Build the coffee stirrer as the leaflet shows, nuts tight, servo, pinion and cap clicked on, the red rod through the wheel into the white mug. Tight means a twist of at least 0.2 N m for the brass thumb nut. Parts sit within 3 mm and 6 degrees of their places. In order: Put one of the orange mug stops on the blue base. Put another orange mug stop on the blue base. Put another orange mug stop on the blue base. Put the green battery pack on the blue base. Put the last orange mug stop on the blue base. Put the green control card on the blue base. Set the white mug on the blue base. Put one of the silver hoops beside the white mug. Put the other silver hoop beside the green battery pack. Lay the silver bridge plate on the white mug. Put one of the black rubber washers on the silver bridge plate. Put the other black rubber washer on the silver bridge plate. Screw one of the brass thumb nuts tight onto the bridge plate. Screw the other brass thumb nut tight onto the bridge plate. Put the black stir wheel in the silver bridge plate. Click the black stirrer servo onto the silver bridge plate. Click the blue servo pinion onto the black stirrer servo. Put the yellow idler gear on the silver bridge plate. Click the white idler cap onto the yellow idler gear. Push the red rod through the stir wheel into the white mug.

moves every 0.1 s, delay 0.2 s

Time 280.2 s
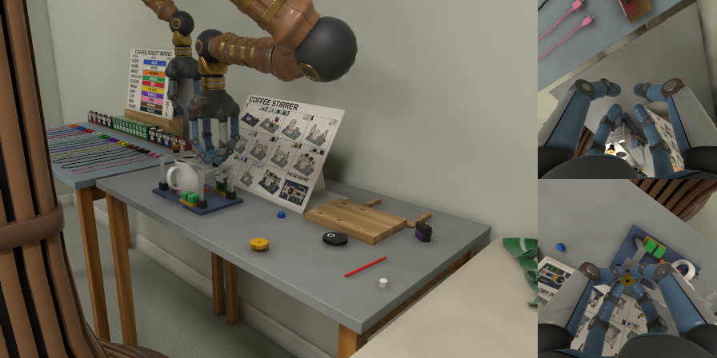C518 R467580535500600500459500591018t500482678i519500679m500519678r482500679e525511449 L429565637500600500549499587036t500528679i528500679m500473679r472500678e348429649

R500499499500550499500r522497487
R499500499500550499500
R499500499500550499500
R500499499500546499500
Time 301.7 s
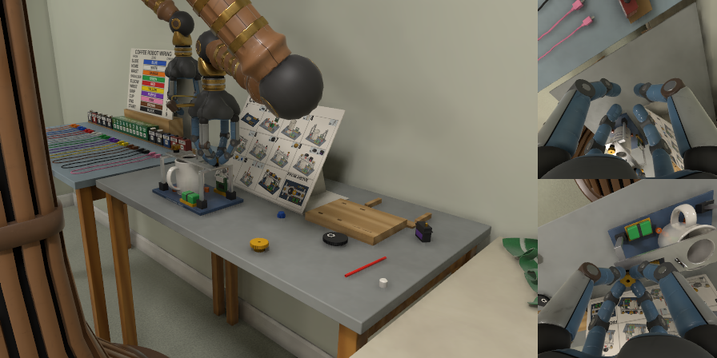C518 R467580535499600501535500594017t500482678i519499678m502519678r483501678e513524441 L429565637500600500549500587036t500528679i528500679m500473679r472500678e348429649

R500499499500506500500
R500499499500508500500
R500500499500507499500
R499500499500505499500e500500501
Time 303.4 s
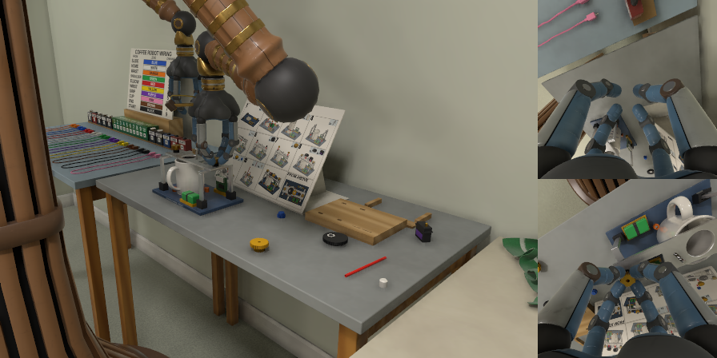C518 R467580535500600501545499589019t500481679i520499678m502520679r482501679e511525441 L431564639500600500533500594031t500525678i525500678m500475678r475500678e349430649

R500497499t500498499i502501499m499502499r498499499e502501502 L512497512501467500500t500501501i501500501m500498501r499500501
R500488498t500493500i507501500m499507500r492500500e510491506 L512497511501468500500t500504502
R497479500t500492500i508501500e520480513 L511497510500470500500
R488478509500496500500t500495501i505501501e526477532 L508502507500477500500
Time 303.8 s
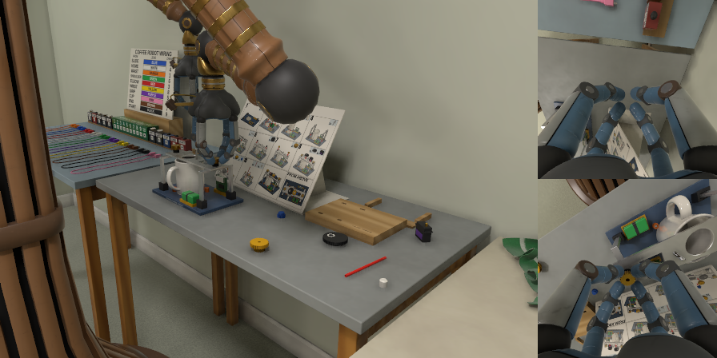C518 R468579535500600501546499589025t500478678i523499678m501522678r479500678e511526441 L436563645500600501483499599024t500523677i521500676m500479676r479500676e351431649

R480480520500491500500t500499500i501500501e528473550 L505504505501485500500
R474488527500489500500e519477556 L502503502500493500500
R471495529500488501500e504489552 L500500500500498500500
R469498530500488501500e494498549
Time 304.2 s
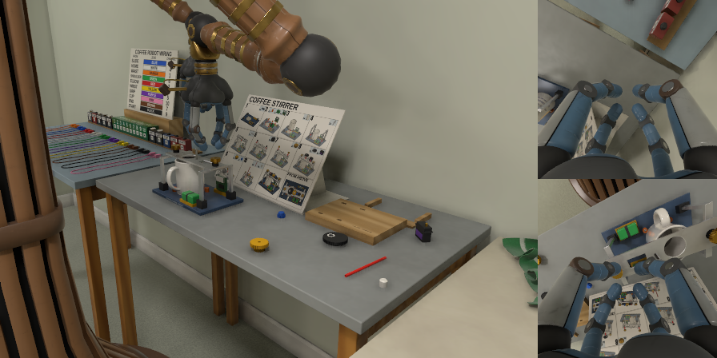C518 R461570541501600501538499593036t500472679i529500679m500528679r472500679e521515455 L439565648499600500453499588032t500526679i525500679m500474679r475500678e354433650

R468498531500487500500
R468498532501486500500
R468498532501486501500
R469500531501487501500e484494544
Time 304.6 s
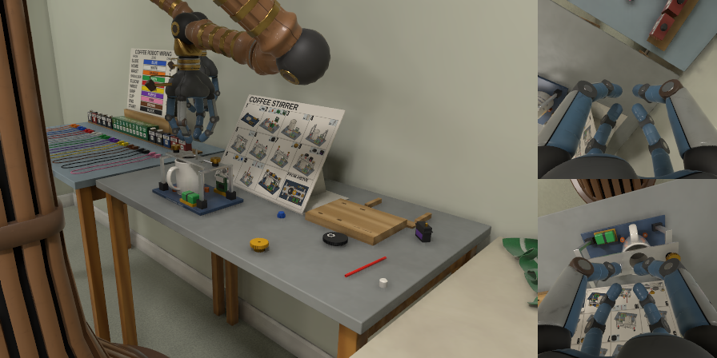C518 R447569556501600500519500598036t500472679i528500679m500528679r472500679e519513479 L439565648499600500453499588032t500526679i525500679m500474679r475500678e354434650

R471504529501488500500e484493541
R480510520501491500500
R491516507
R499513500
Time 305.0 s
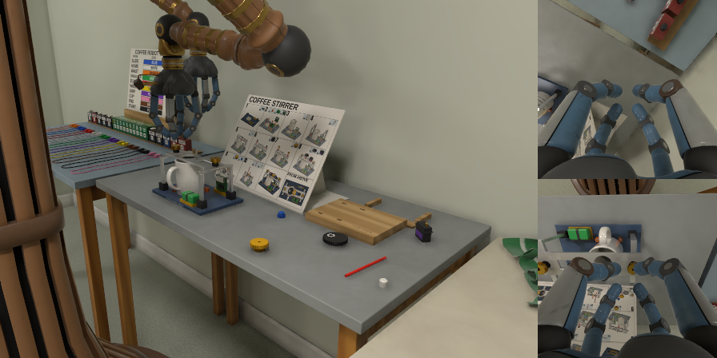C518 R434571569500600499500501600036t500472679i528500679m500528679r472500679e512511499 L439565648499600500453499588032t500526679i525500679m500474679r475500678e354434650

hold
hold
hold
R500500499
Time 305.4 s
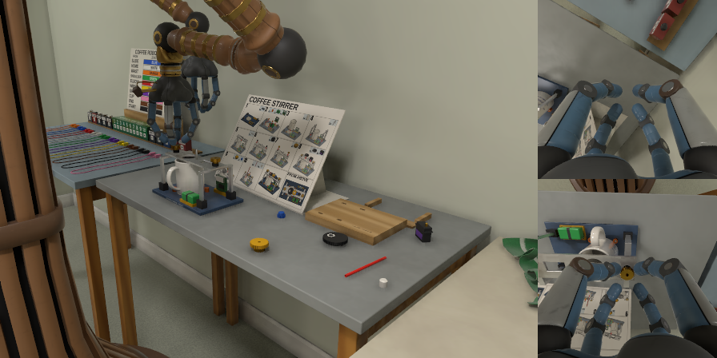C518 R433575570500600500498500600036t500472679i528500679m500528679r472500679e509512501 L439564648499600500453499588032t500526679i525500679m500474679r475500678e354433650

hold
hold
L501498497
hold
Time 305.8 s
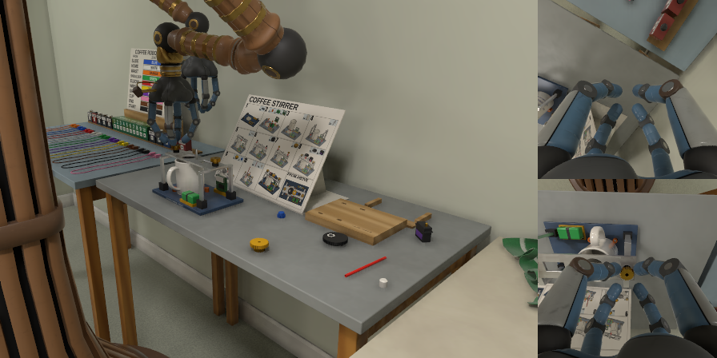C518 R433575570500600500498500600036t500472679i528500679m500528679r472500679e509512500 L439565648499600500453499588032t500526679i525500679m500474679r475500678e354434650

hold
hold
R500505499500498500500
R501510499
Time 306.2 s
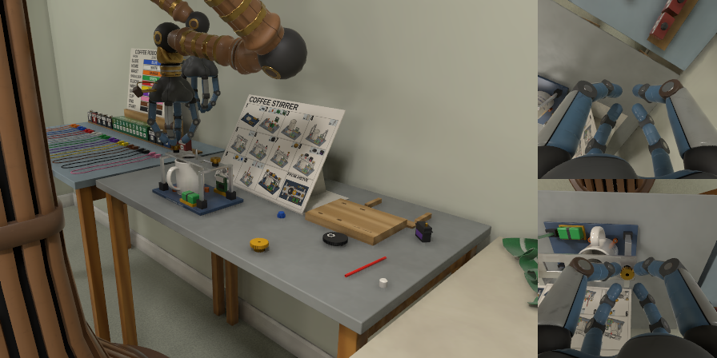C518 R433575570500600500498500600036t500472679i528500679m500528679r472500679e509512500 L440564648499600500453499588032t500526679i525500679m500474679r475500678e355433650

R501512498500499501500
R500510498
R500505498
hold
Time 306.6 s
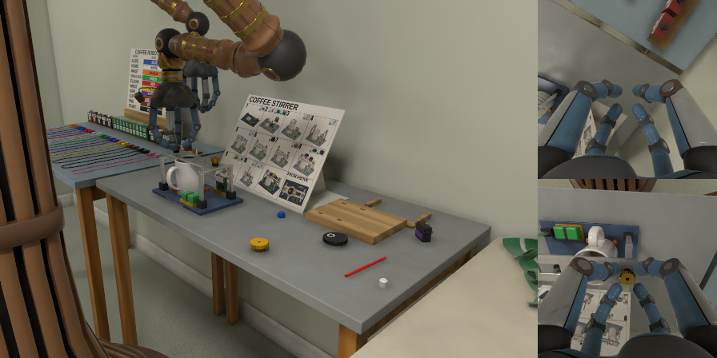C518 R433580570499600500496500600036t500472679i528500679m500528679r472500679e509513499 L439564648499600500453499588032t500526679i525500679m500474679r475500678e355433650

R499500499
hold
hold
hold
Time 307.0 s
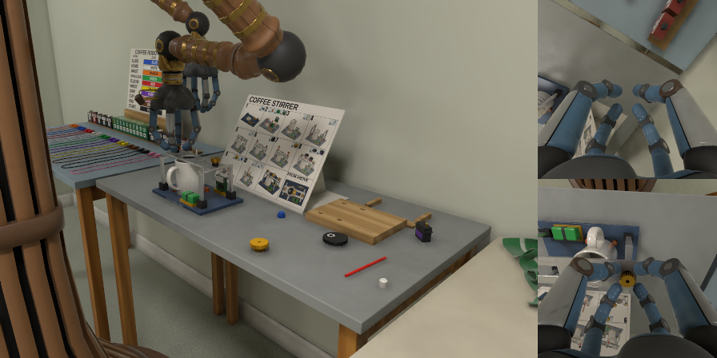C518 R433581570499600500496500600036t500472679i528500679m500528679r472500679e509513499 L439564648499600500453499588032t500526679i525500679m500474679r475500678e355433650

Rt500505500i495500500m500495500r505500500
hold
Rt500505500i495500500m500495500r505500500
Rt500505500i495500500m500494500r505500500
Rt500504500i495500500m500494500r505500500
Rt500505500i494500500m500494500r505500500
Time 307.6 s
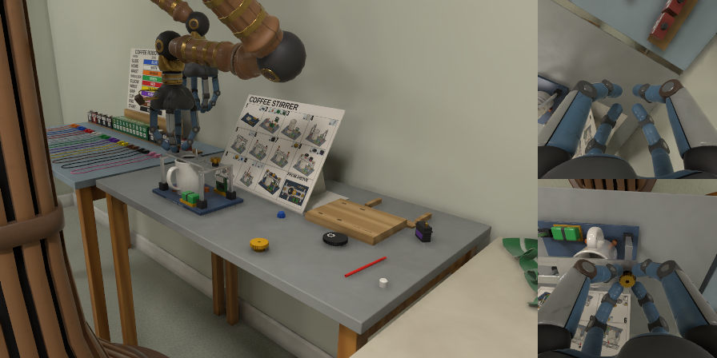C518 R433581570499600500496500600027t500477679i524500679m500523679r477500679e509514499 L439564648499600500453499588032t500526679i525500679m500474679r475500678e355433650

Rt500499500i494500500m500499499r501500500
Rt500505497i493500496m500491495r508500496
Rt500514492i481500488m500478487r521500488
Rt500518490i476500484m500473484r526500484
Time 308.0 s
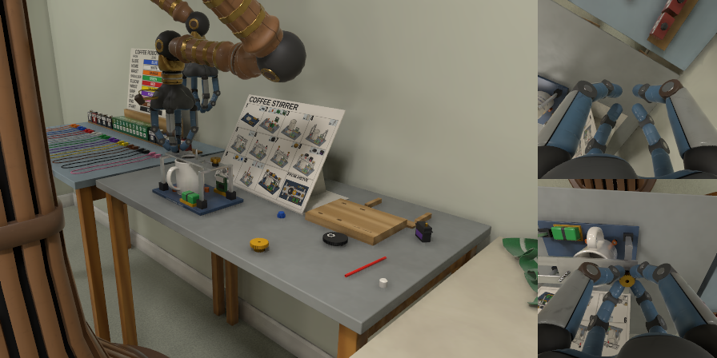C518 R433580570499600500496500600021t500480680i519500680m500520680r479500680e509513499 L439564648499600500453499588032t500526679i525500679m500474679r475500678e355433650

hold
Rt500516491m500475485
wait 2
R500499499500502500500
R500499499500506500500
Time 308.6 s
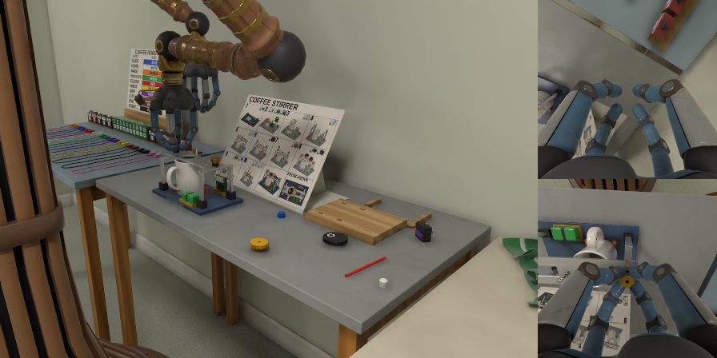C518 R433581570499600500496500600018t500482678i518500679m500519679r481500679e509514499 L439564648499600500453499588032t500526679i525500679m500474679r475500678e355433650

R500499498500509500500
R500499498500509500500
R500499498500509499500e498502499
R500499498500510499500t500518489i473502482m497472482r527497483
